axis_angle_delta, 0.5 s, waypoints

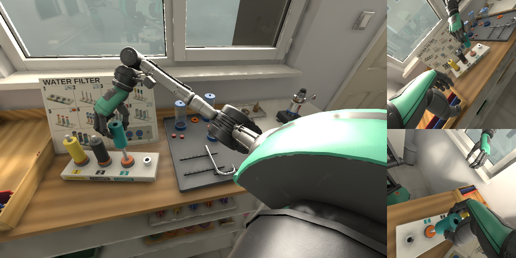R 530 -185 195, 1 0 -100, 1 100 0, 31, tips 15 25 124, 24 70 125, 6 70 125, -10 43 55, -22 42 51. L 495 155 262, -1 -1 -100, -58 81 0, 50, tips 15 -14 124, 21 -79 125, 4 -79 125, -12 -80 122, -27 -82 109. Base. Head -45 37. Camera 91 -61 542, 52 -57 -64, -71 -70 5

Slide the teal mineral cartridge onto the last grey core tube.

right position: 0.0 -0.2 -6.7; rotation: -0.44 0.89 0.04 0.5; gripper: 1.6; thumb: 0.4 3.3 -1.2; index: -0.3 -1.9 -0.5; middle: 0.0 -1.7 -0.6; ring: 0.0 0.0 0.0; little: 0.0 0.0 0.0
left position: 0.1 0.0 0.0; rotation: 0.39 0.92 -0.05 0.1; gripper: 5.0; thumb: 0.0 0.0 0.0; index: 0.0 0.0 0.0; middle: 0.0 -0.1 0.0; little: 0.0 -0.1 0.0
base: 0.0 0.0 0.0
